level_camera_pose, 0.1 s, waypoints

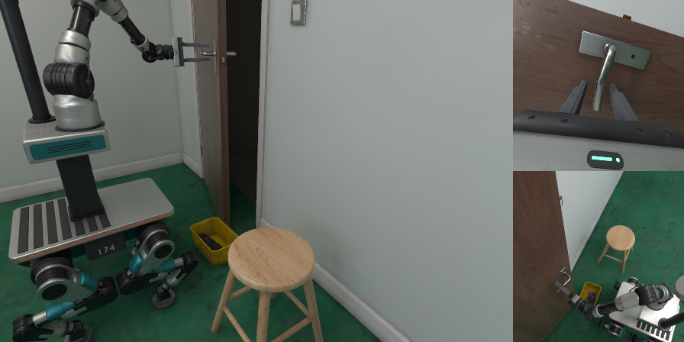R -245 99 1571, 95 0 32, 3 99 -10, 52. Camera 1120, 1 43 90, 100 -2 0
R439525643595500532503599490052

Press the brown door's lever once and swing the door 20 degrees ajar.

R438525642595500531503599490062
